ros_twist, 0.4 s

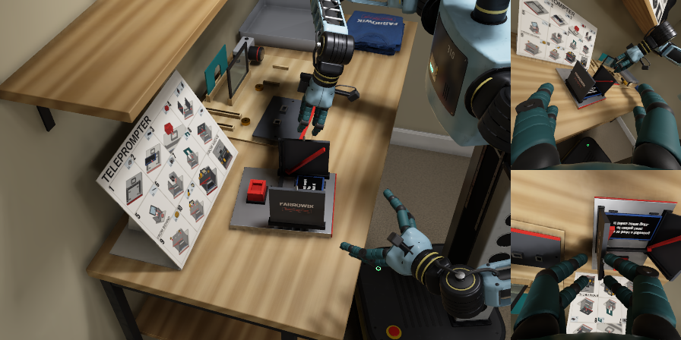R 399 -65 183, 26 -1 -97, 13 99 2, 21, tips 19 -19 131, 19 19 131, -19 19 131, -19 -19 131. L 313 293 214, 48 -85 -20, -68 -51 53, 112, tips 19 66 131, 19 -66 131, -19 -66 131, -19 66 131. Base. Camera 521 958 1024, 1 -72 -69, -100 3 -5

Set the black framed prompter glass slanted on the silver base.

right_twist: {linear: {x: 0.090, y: -0.207, z: 0.001}, angular: {x: -0.01, y: 0.13, z: 0.67}}
right_gripper: {position: 0.021}
right_thumb: {thumb_x: 0.000, thumb_y: 0.000, thumb_z: 0.000}
right_index: {index_x: 0.000, index_y: 0.000, index_z: 0.000}
right_middle: {middle_x: 0.000, middle_y: 0.000, middle_z: 0.000}
right_ring: {ring_x: 0.000, ring_y: 0.000, ring_z: 0.000}
left_twist: {linear: {x: 0.000, y: -0.001, z: 0.000}, angular: {x: 0.00, y: 0.00, z: 0.00}}
left_gripper: {position: 0.112}
left_thumb: {thumb_x: 0.000, thumb_y: 0.000, thumb_z: 0.000}
left_index: {index_x: 0.000, index_y: 0.000, index_z: 0.000}
left_middle: {middle_x: 0.000, middle_y: 0.000, middle_z: 0.000}
left_ring: {ring_x: 0.000, ring_y: 0.000, ring_z: 0.000}
cmd_vel: {linear: {x: 0.000, y: 0.000}, angular: {z: 0.000}}
